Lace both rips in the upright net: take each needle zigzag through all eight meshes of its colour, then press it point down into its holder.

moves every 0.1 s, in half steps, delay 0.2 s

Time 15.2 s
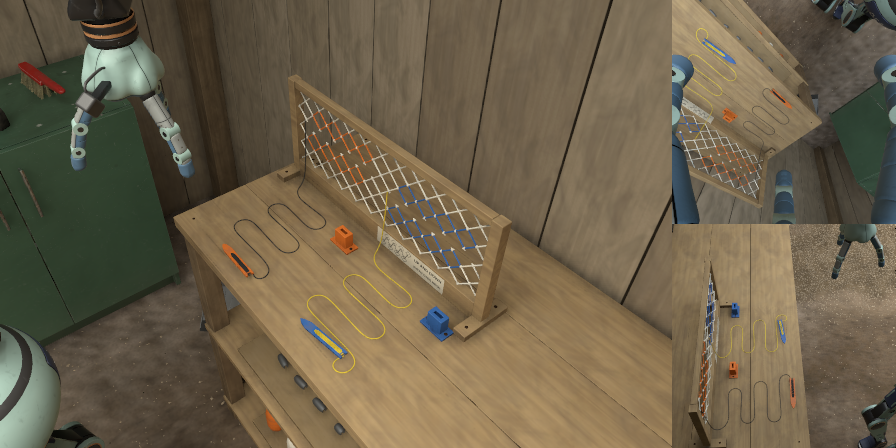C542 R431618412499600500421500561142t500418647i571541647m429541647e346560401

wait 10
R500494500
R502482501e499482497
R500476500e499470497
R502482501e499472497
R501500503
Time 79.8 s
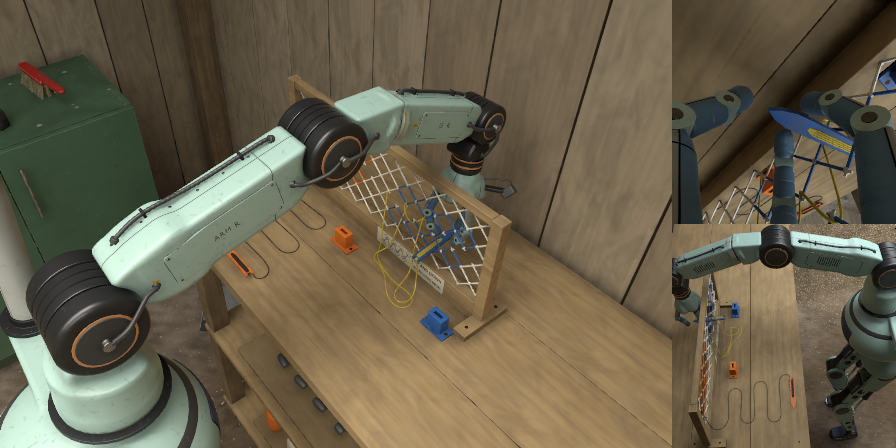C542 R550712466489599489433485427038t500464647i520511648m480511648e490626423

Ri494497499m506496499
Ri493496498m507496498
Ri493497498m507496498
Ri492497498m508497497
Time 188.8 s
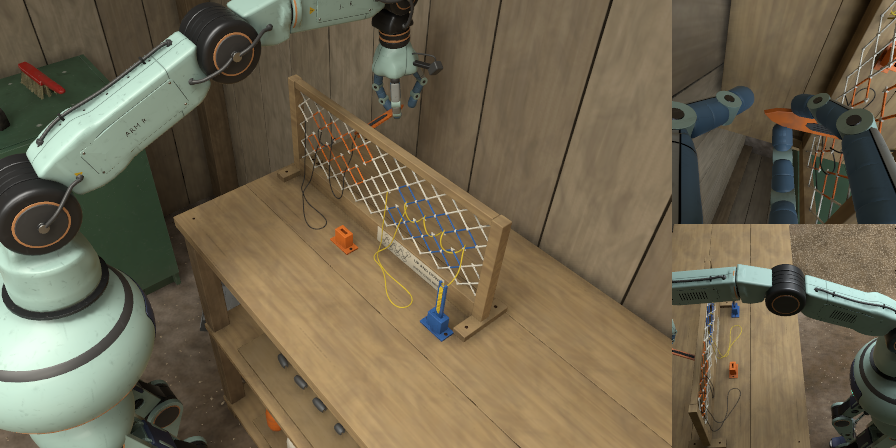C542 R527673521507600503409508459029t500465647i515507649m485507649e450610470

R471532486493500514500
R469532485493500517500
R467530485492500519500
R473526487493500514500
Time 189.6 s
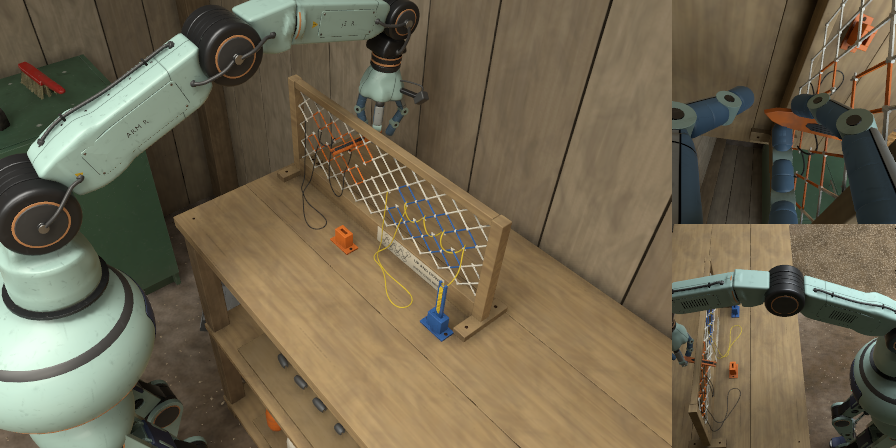C542 R515685515488599495409487460029t500465647i515507649m485507649e451611470

hold
hold
hold
Ri504502500m496502500
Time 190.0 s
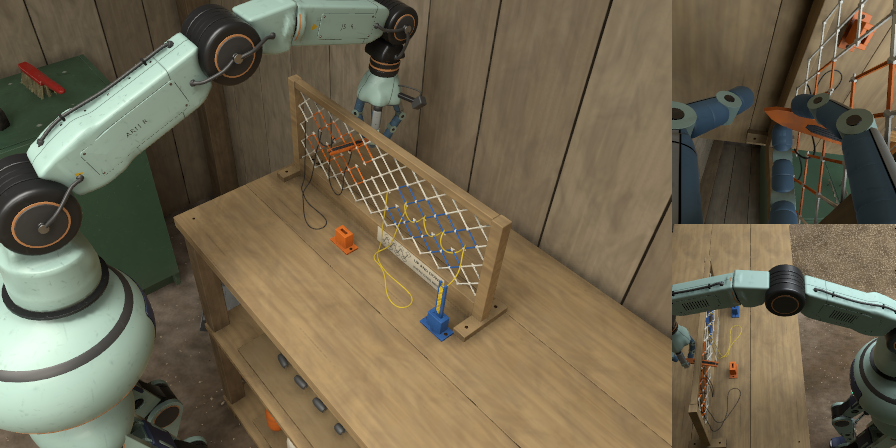C542 R514687514487599494410486460029t500465647i515507649m485507649e451611470

hold
Ri504502500
Ri505503500m496503500
Ri503503499m496503499
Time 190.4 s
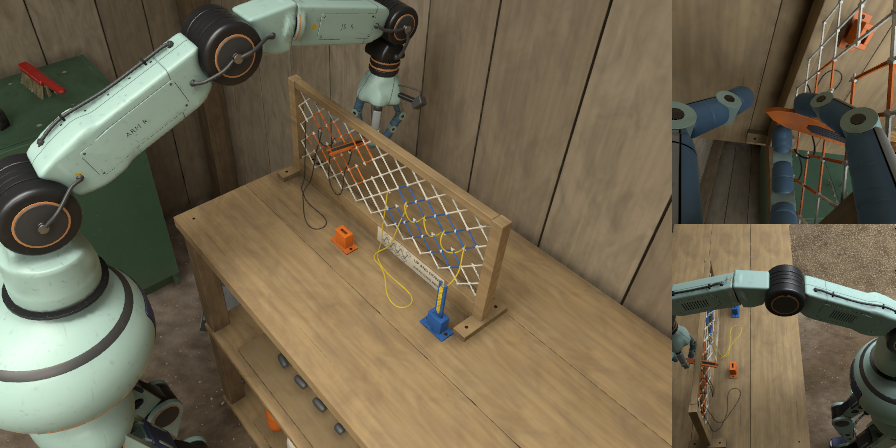C542 R514686514487599494410486460033t500465647i518508649m483508649e451611470

Ri503503499m497503499
Ri501502499
Ri500501499m500502499
Rm500501499
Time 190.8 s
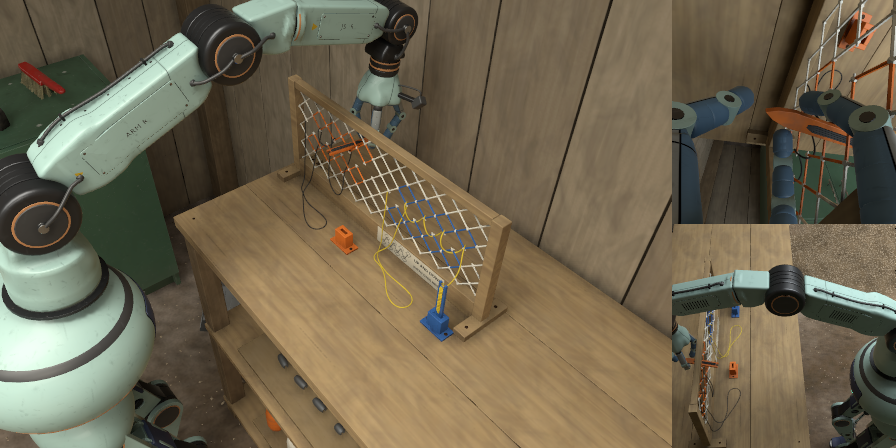C542 R514686514487599494410486460040t500465647i521511648m479511648e451611470

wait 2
R505466503503504495500
R509432508505512489500
R501414506504534483500
R487414501505560482500
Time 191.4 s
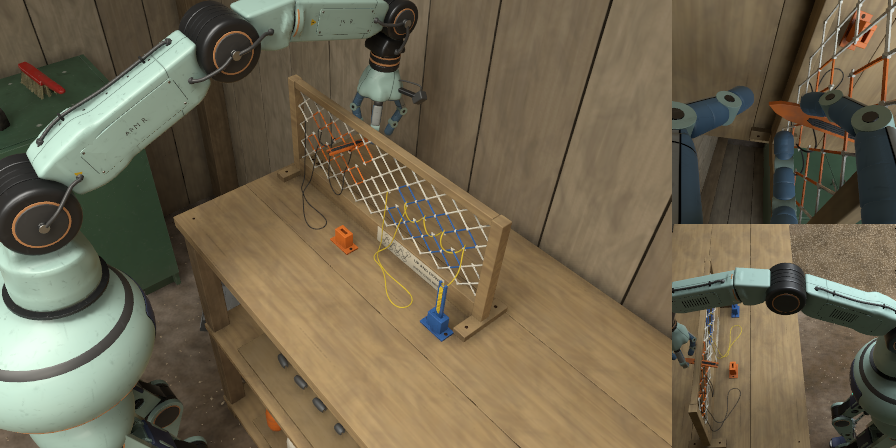C542 R515681515490599496408489462040t500464647i521512647m479512647e450609469

R474426495503584488500
R464442486501602498500
R456466476501610503500
R447484465502612504500
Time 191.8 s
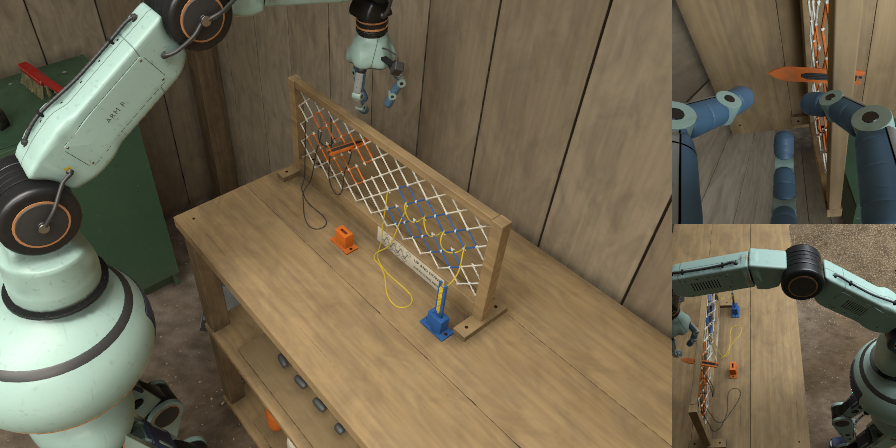C542 R512666515500600500400500503040t500464647i521512647m479512647e442594465

R441496459502610504500
R441500456502612504500
R443512460505612503500
R446522466506612502500
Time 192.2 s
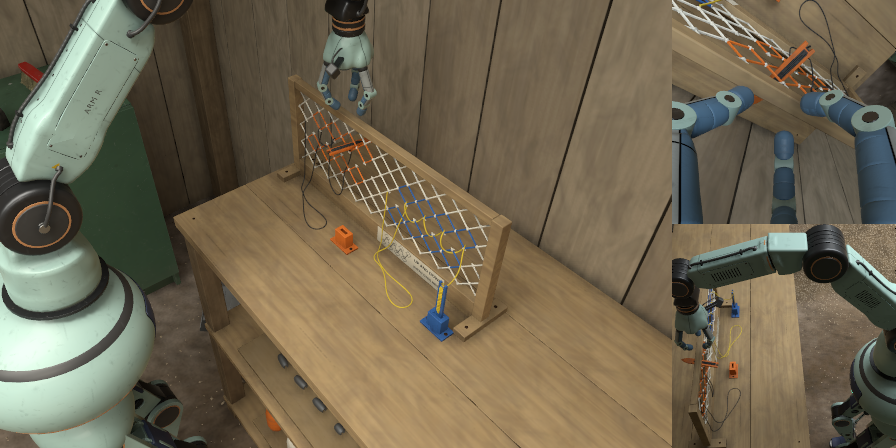C542 R500661507499600502444498583040t500464647i521512647m479512647e432580458

R450536474508612503500
R457546481509610501500
R473552490509610497500
R488556499512608493500
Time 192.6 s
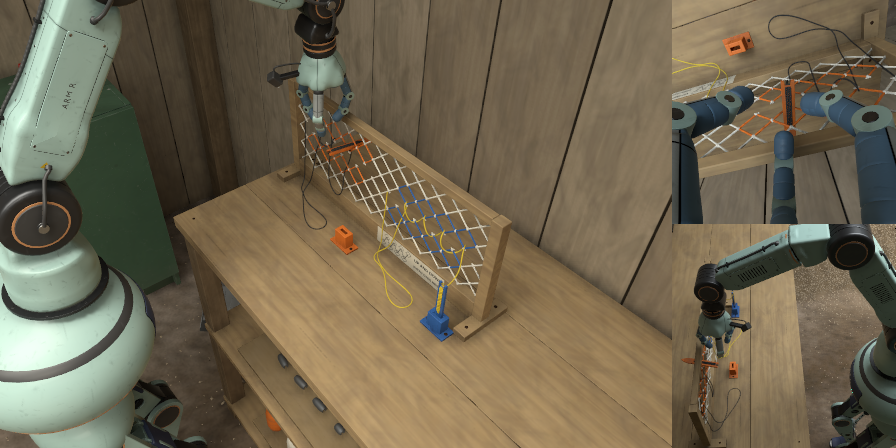C542 R488667500503600507525493597040t500464647i521512647m479512647e421570451

R512558515514590490500
R527560525512568489500
R523550520507540493500
R512536508
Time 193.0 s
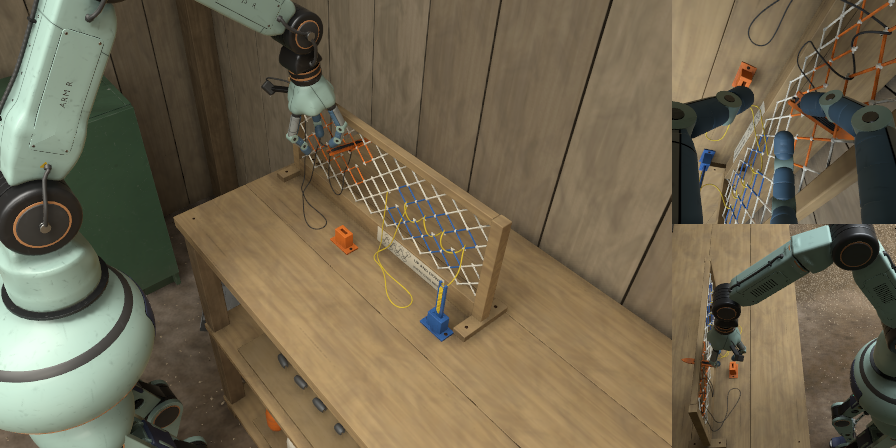C542 R488680501516598509582482554040t500464647i521512647m479512647e419569451

R504524501501504498500
R500516500
hold
R502502501
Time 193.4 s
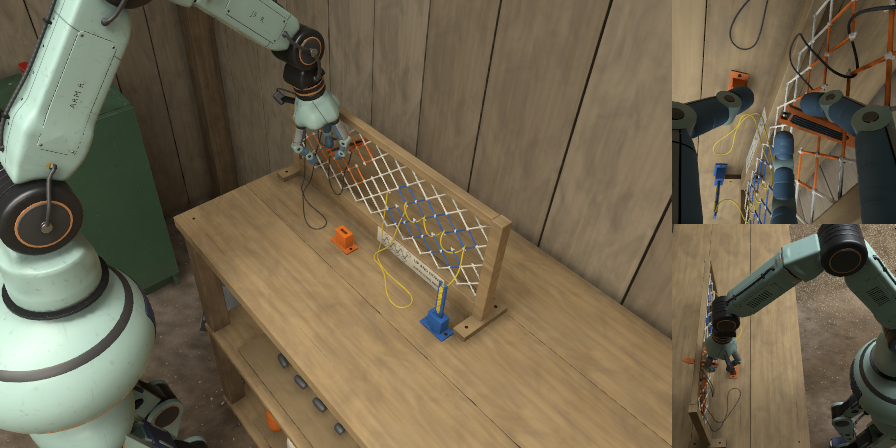C542 R490687503519598509588479543040t500464647i521512647m479512647e423573455

hold
hold
Ri496498501m504498501
hold
Ri496498501m504498501
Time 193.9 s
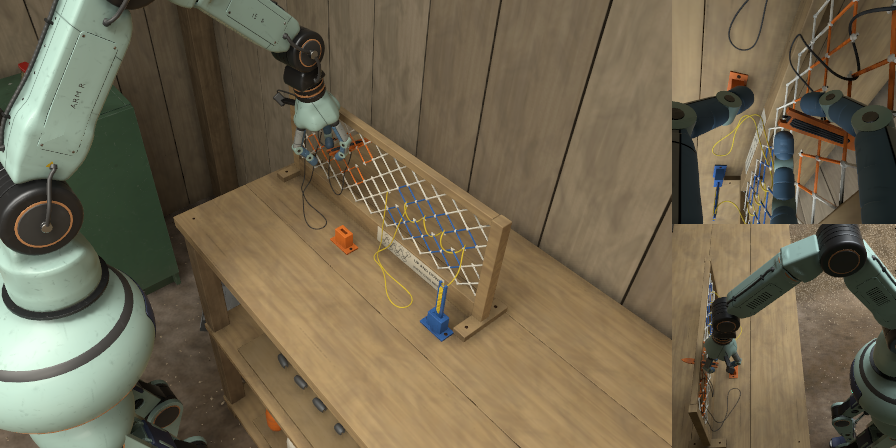C542 R491688503519598509588479543040t500464647i521512647m479512647e424573455

Ri495497500m505497500
Ri494497499m505497499
Ri494496499m506496499
Ri493496498m506497499
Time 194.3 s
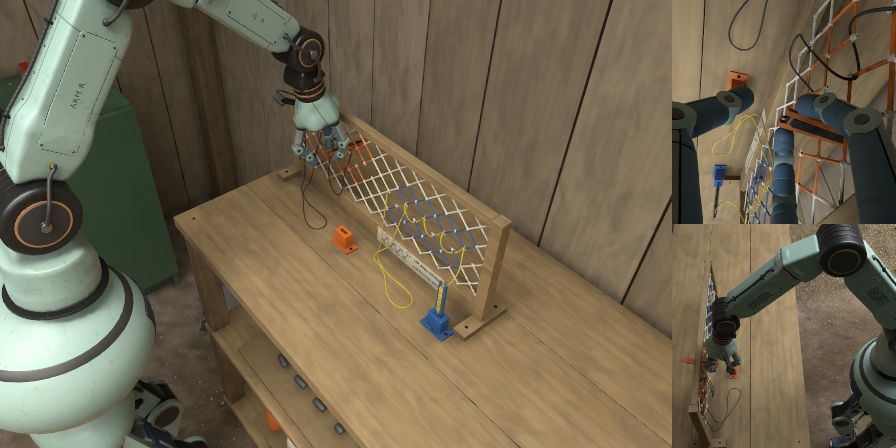C542 R491688503519598509588479543034t500464647i517510648m483510648e424573455

Ri493497498
Ri493499498
Rm506499498
Ri494500498m507499498
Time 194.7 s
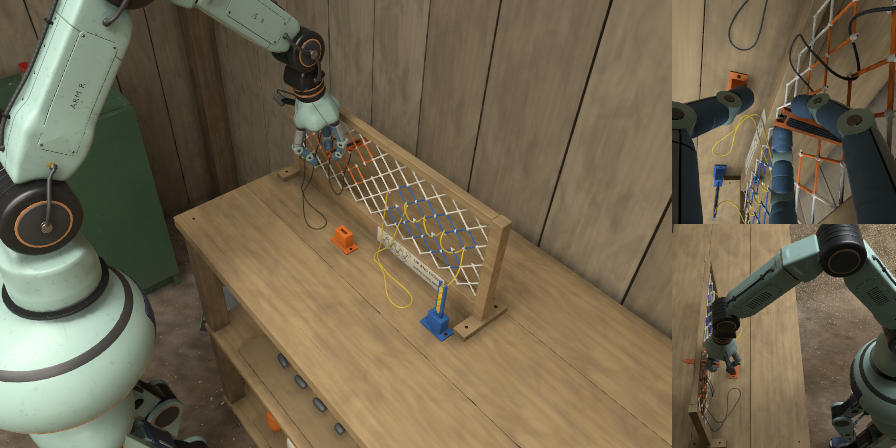C542 R491688503519598509588479543030t500465647i514506648m484507649e424573455

hold
R497500498
R477494487
R455490477
R433486467
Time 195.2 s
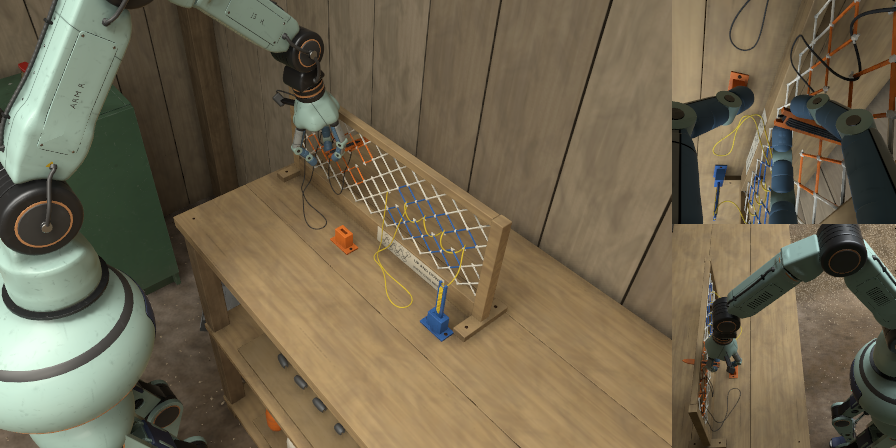C542 R490688503519598509588479543030t500465647i514506648m484507649e424573455

R419484459499498502500
R417472445497492505500
R419460430494486508500
R420446414492478512500
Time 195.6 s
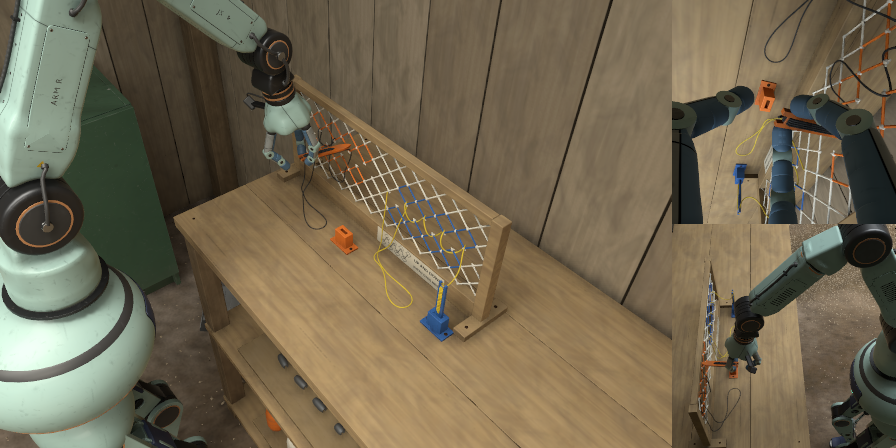C542 R474684495519598509587479544030t500465647i514506648m484507649e414566449

R426442405490470515500
R437466418491472513500
R456502440493480510500
R499540476498490503500
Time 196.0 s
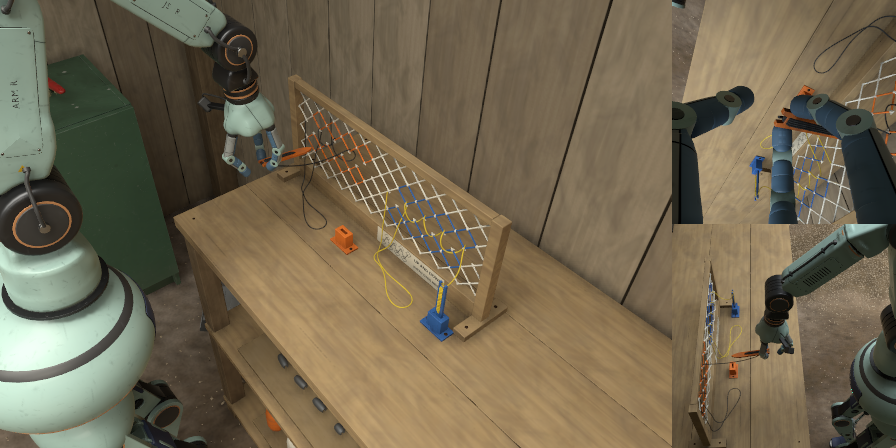C542 R458673476510599507579488560030t500465647i514506648m484507649e397558434

R543568504502498497500
R580580524508500491500
R601576536511500488500
R594564539508500488500
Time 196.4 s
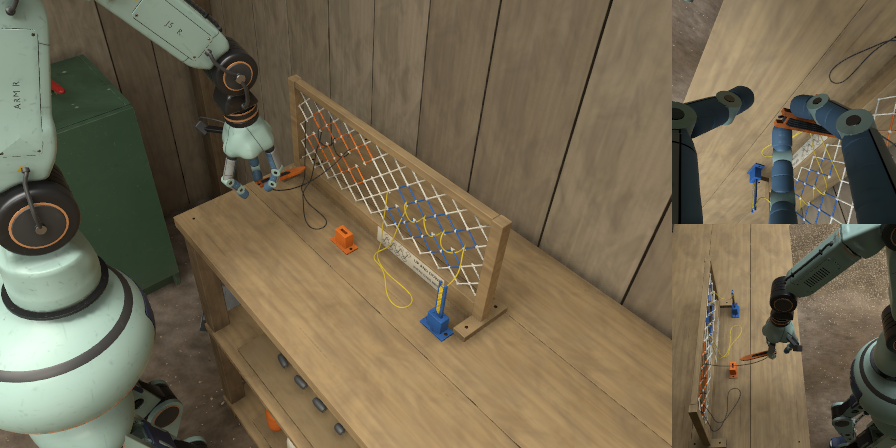C542 R458681471508599507575490565030t500465647i514506648m484507649e399558434

R577550536507500490500
R549532528
R528518519
R512506511
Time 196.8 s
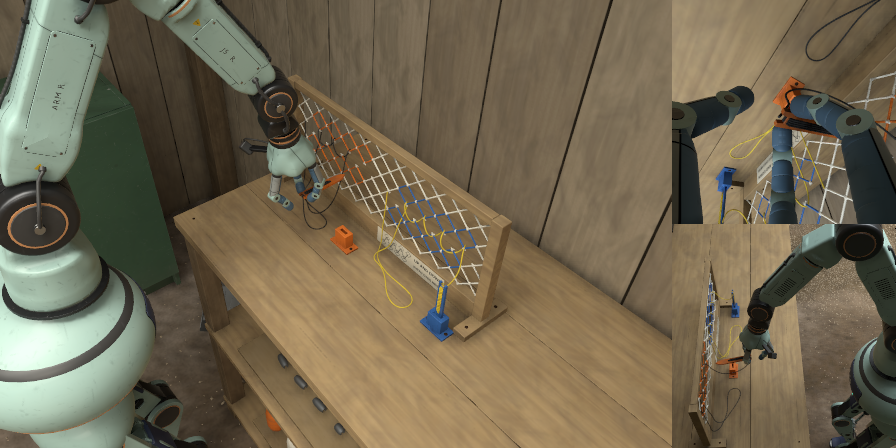C542 R479697480515598513574480564030t500465647i514506648m484507649e419567444

hold
hold
R500500500
hold
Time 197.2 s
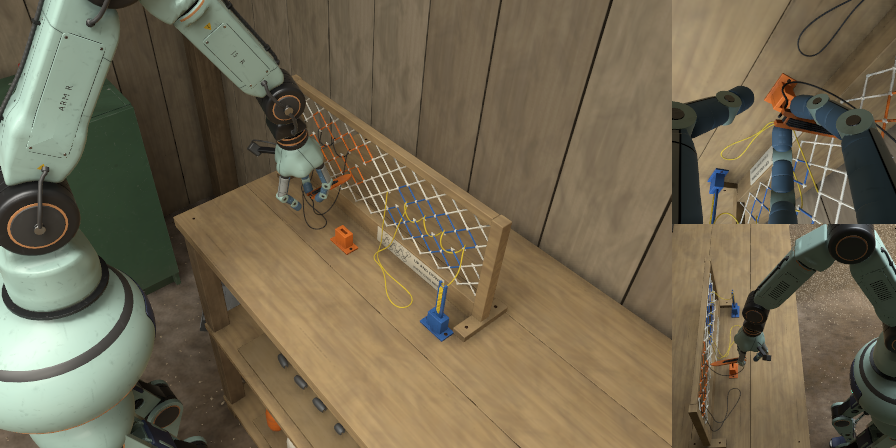C542 R481698482516598514574479564030t500465647i514506648m484507649e422569447

hold
hold
hold
hold
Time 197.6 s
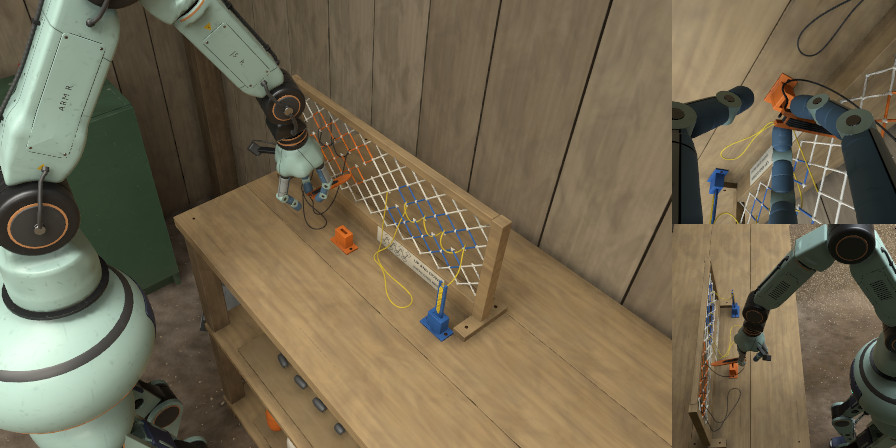C542 R481698482516598514574479564030t500465647i514506648m484507649e422569446

hold
R517506514
R535514530
R546516540
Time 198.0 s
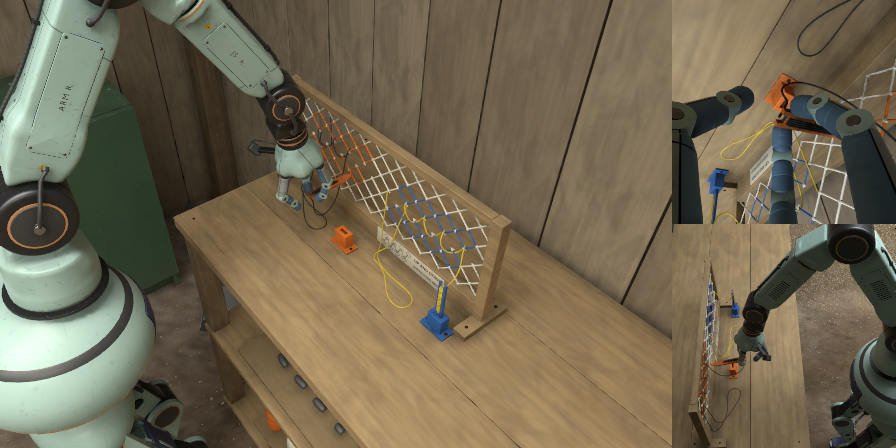C542 R481698482516598514574479564030t500465647i514506648m484507649e422569446

R547514541
R542514538
R537514534
R527512525
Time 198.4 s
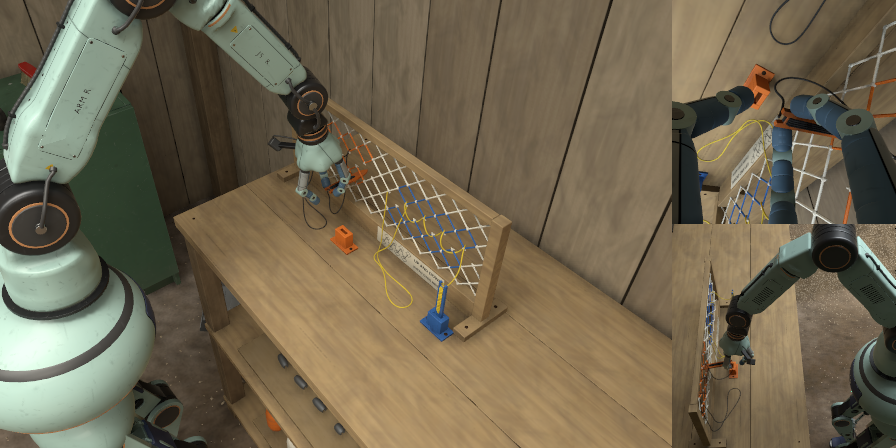C542 R490701490515598513574479564030t500465647i514506648m484507649e429575452

R516512515
R509508508
R504506505
hold
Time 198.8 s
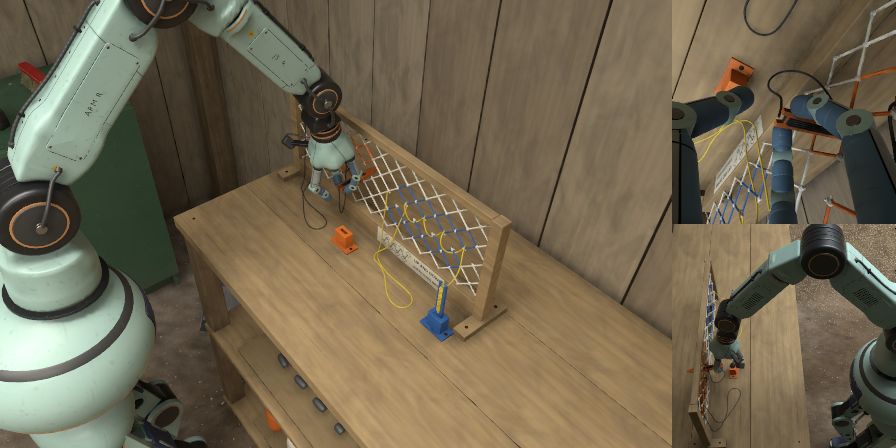C542 R496704496516598513574479564030t500465647i514506648m484507649e434580455

R500502500
hold
hold
hold
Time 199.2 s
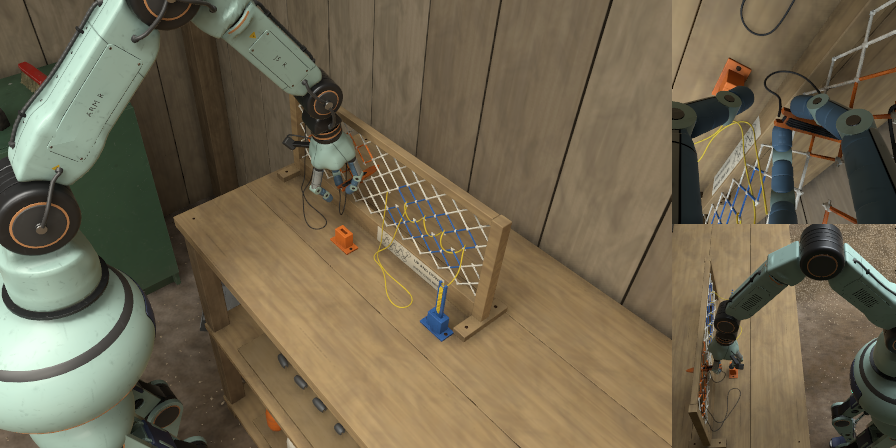C542 R497705496516598514574479564030t500465647i514507648m484507649e435581456

hold
hold
hold
Ri504502500m495503500
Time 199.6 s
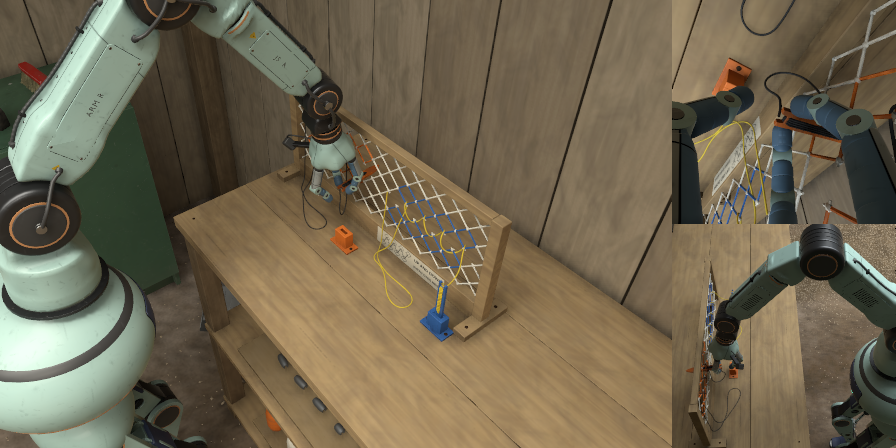C542 R497705496516598514574479564030t500465647i514507648m484507649e435581456

Rm496502500
hold
Ri504503500m496503500
Ri504503499m497503499
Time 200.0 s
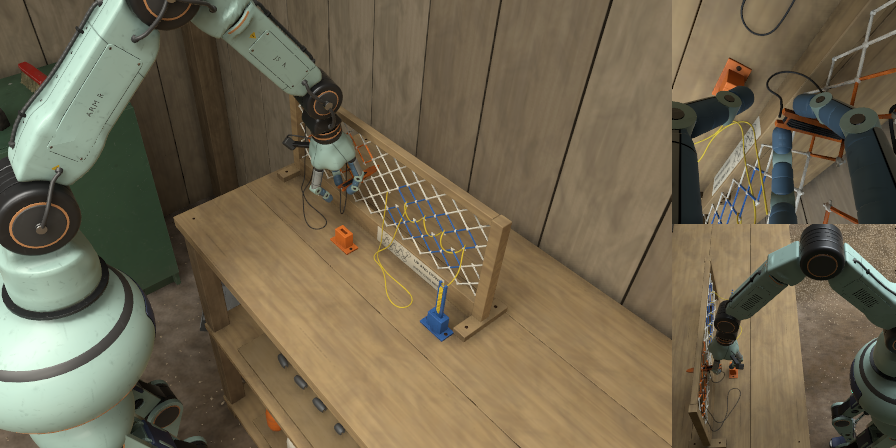C542 R497705496516598514574479564033t500465647i516508648m482509649e435581456

Ri504503499
Ri502502499m499502499
Rm500501499
hold
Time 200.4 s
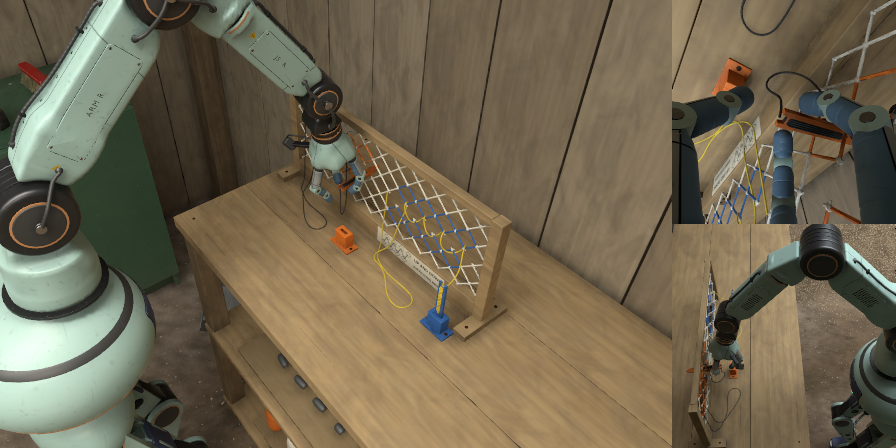C542 R497705496516598514574479564040t500465647i521511647m478512648e435581456

Ri500501500
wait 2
R487472491499504502500
R474440481498514503500
R468408479496530509500
R473390482494544513500
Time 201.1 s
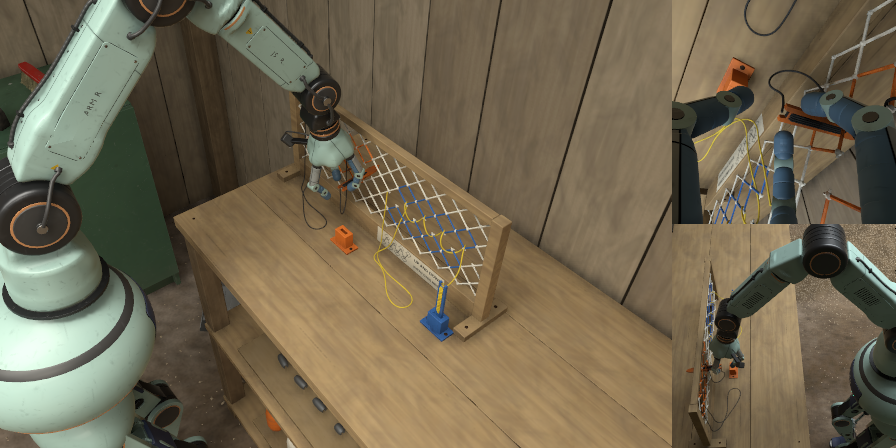C542 R495701495515598513576480562040t500464647i521512647m479512647e433579455

R488390492494562513500
R501400506496578514500
R517416518498594513500
R530428527501606510500
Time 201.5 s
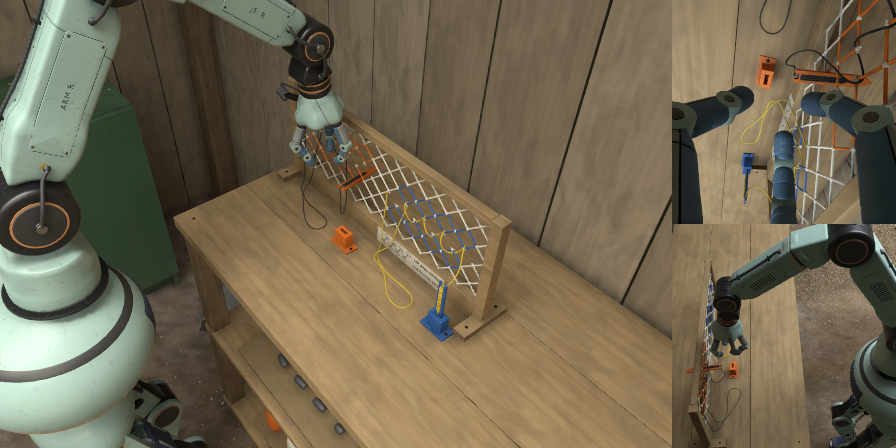C542 R490678492511599504595488529040t500464647i521512647m479512647e422570449

R540442534502612508500
R545454537504612508500
R552474541506612506500
R558490543504610505500
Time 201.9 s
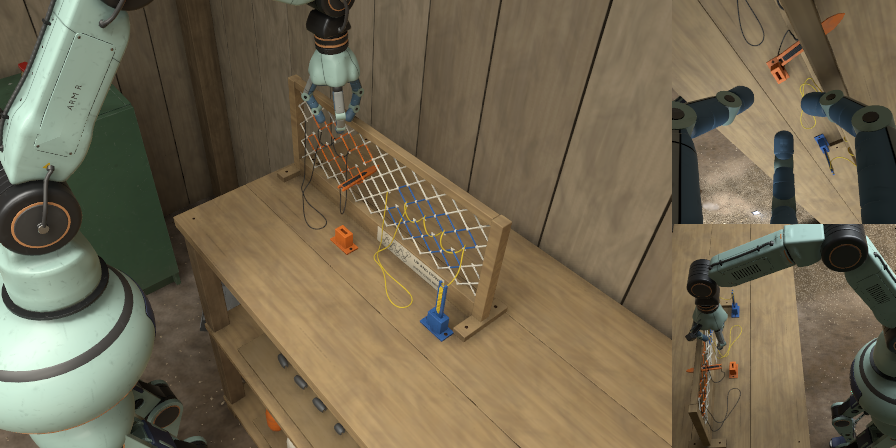C542 R497663498504600498587495451040t500464647i521512647m479512647e424572452

R562500544503612502500
R559508541504612501500
R547524538504612501500
R537540532502608501500
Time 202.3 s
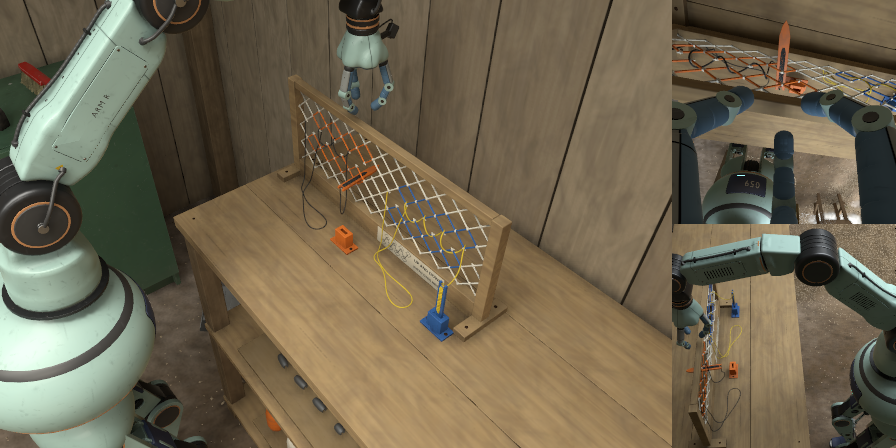C542 R510661507500600499520499402040t500464647i521512647m479512647e436584459

R527560525499596502500
R517578518496580502500
R506600509492552504500
R499614502490526508500
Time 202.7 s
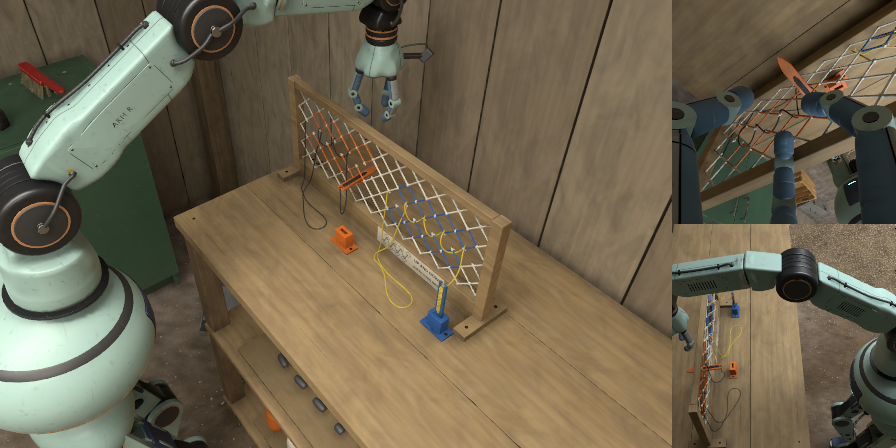C542 R516669513499600499453499412040t500464647i521512647m479512647e445598465

R494612498489514509500
R495600497489508509500
R497572498493504507500
R498546499
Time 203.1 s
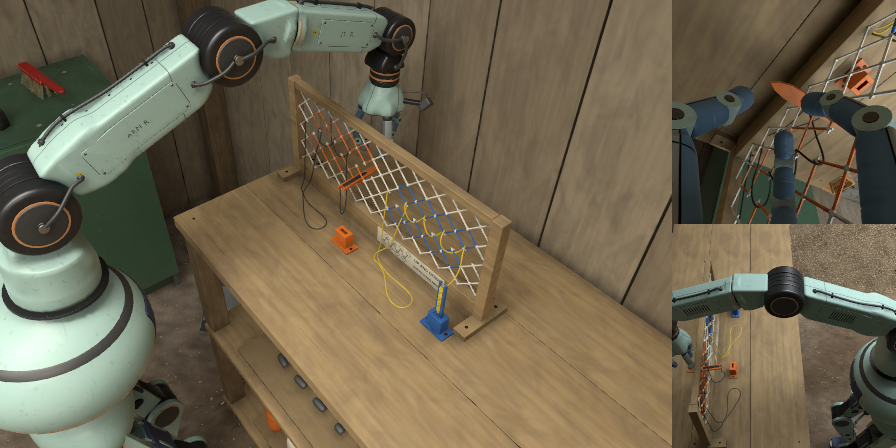C542 R516695514491599491431488429040t500464647i521512647m479512647e451612470

R498524499500502500500
R498514499
R500508500
hold
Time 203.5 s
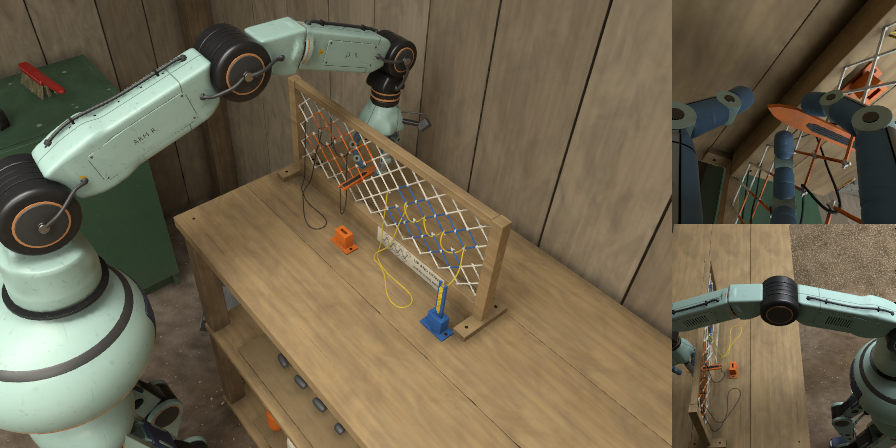C542 R516704513489599489430484430040t500464647i521512647m479512647e453620472

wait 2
R500502500
R499504502499498502500
hold
R502500501
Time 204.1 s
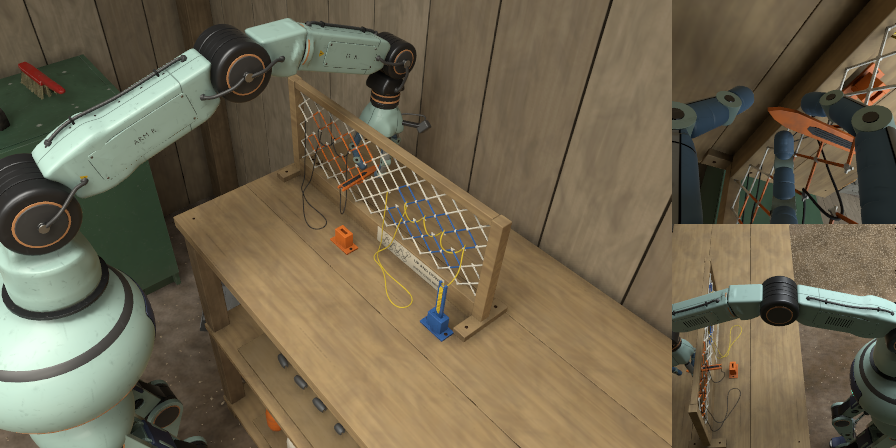C542 R516705513489599489430485431040t500464647i521512647m479512647e453620472

hold
hold
Ri496498501m505497500
Rm504498501
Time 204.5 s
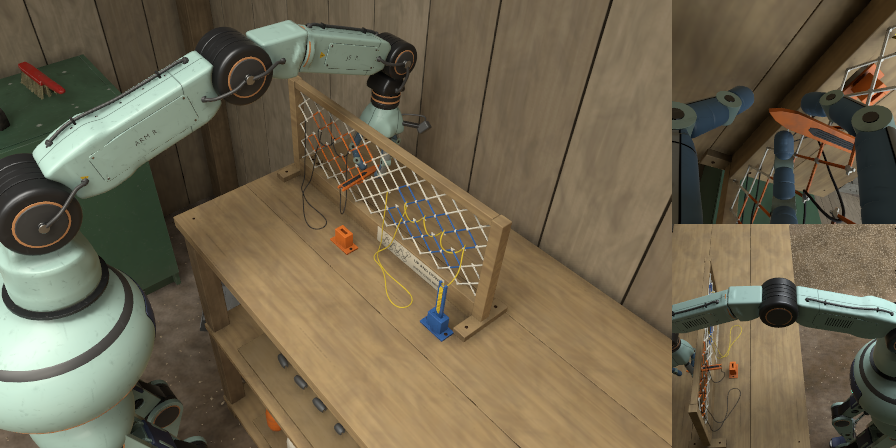C542 R516705513488599489430484430040t500464647i521512647m479512647e454621472

Ri496498501m504498501
Ri495497500m505497500
Ri494496499m506497499
Ri494496499m506496499
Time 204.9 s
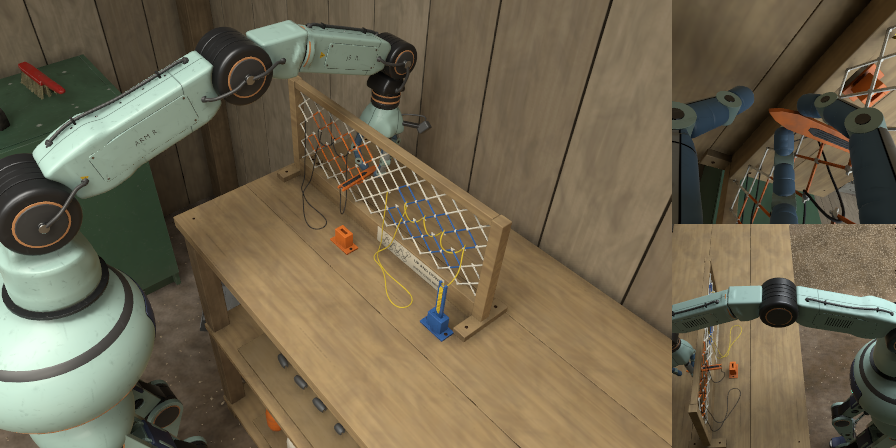C542 R516705513488599489430484430035t500464647i518511648m482510648e454621472

Ri493496498m507497498
Rm508497498
hold
Ri493499498m507499498
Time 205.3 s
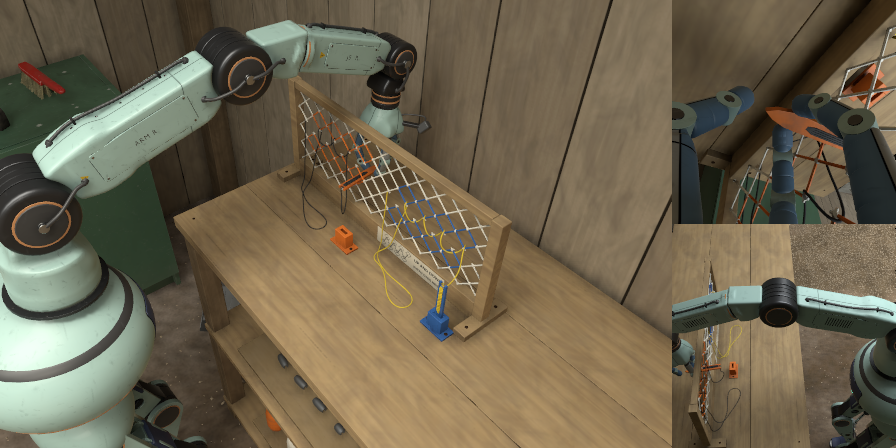C542 R516705513488599489430484430030t500465647i515507648m485507648e454621472

Ri493499497
hold
R500498500
R506488506502502497500
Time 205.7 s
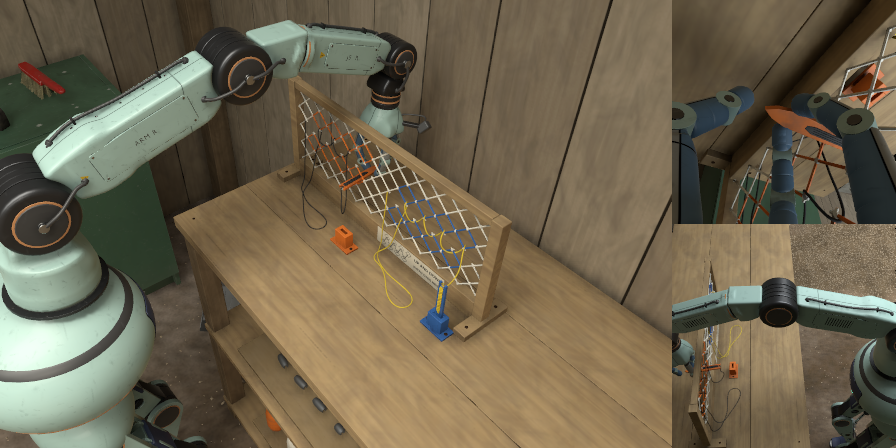C542 R516705513488599489430484430029t500465647i515507648m485506648e454621472

R512476511503502495500
R521470519506500494500
R528470526508500491500
R534462528512500486500
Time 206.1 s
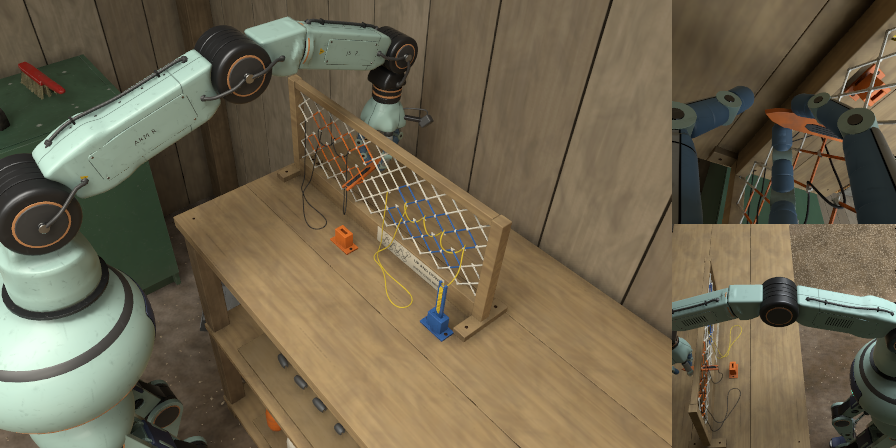C542 R518702515491599491429487430029t500465647i515506648m485506648e454621472

R537452527515500484500
R534436513514500486500
R530422498513500487500
R523410487512500489500
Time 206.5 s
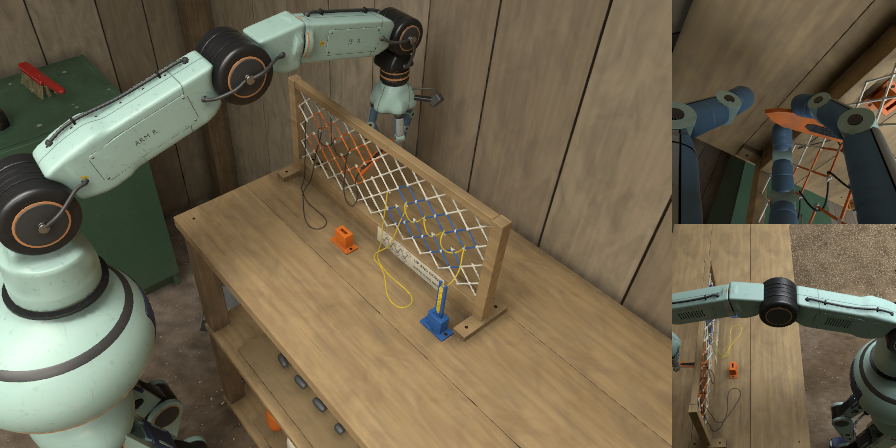C542 R526693521501600500429500430029t500465647i515506648m485506648e454621472

R520406480509500489500
R515412481507500493500
R508428484505500496500
R501474491500500500500
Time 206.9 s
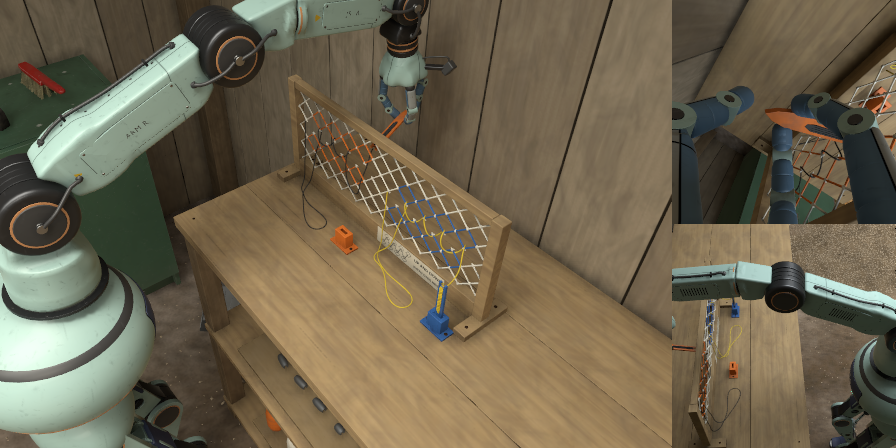C542 R531673518509599508430512430029t500465647i515506648m485506648e452610467

R492516497495500504500
R489536502493500507500
R491534503494500506500
R494522501
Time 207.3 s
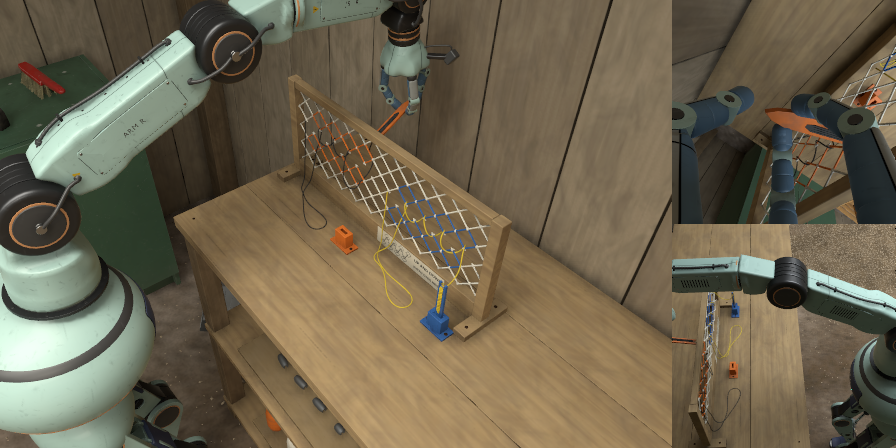C542 R530670517508599508429511430029t500465647i515506648m485506648e451608466

R498506499499500502500
hold
hold
hold
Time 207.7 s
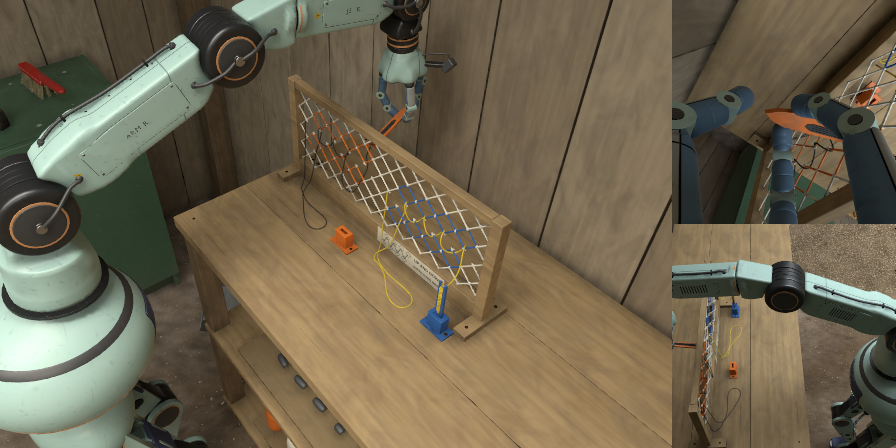C542 R529673517506600505429508430029t500465647i515506648m485506648e452610467

hold
hold
hold
hold
